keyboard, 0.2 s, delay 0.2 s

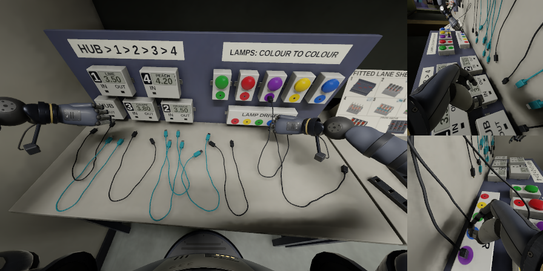R 322 440 442, 5 67 74, -100 0 7, 4, tips 15 33 124, 17 59 125, 7 45 63, -10 43 56, -22 42 51. L -382 356 402, 5 67 74, -100 0 7, 17, tips 15 -24 124, 15 -70 125, 6 -43 74, -10 -40 66, -21 -40 59. Base. Head 0 48. Camera 1325, 0 74 67, 100 0 0

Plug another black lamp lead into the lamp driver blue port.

R> d1 w2 q1 x4 thumb 1 0 0 L> x1
